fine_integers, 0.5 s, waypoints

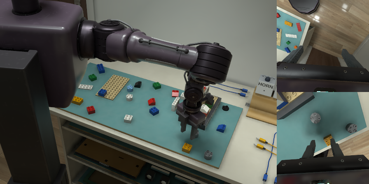R 196 -496 80, 0 0 -100, -71 -70 0, 42. L 432 351 456, 0 0 -100, 0 100 0, 110. Base. Camera -758 -415 991, 79 10 -60, 13 -99 1
19590,-49559,8034,-28952,12129,92,4245,43218,35149,45589,-5,-31397,-9,11000,0,0,0

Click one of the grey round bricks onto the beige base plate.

14146,-57808,6461,-29923,9462,43,4245,43219,35146,45586,-7,-31409,1,11000,22,-5,-1
